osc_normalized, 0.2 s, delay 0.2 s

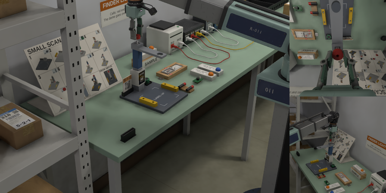R 237 -659 279, -1 1 -100, 100 6 -1, 31. Base. Camera 1519 478 926, -66 -57 -49, -64 76 -1

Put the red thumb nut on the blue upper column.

[-0.005, 0.008, -0.042, -0.004, -0.013, -0.001, 0.55, 0.000, 0.000, 0.000]
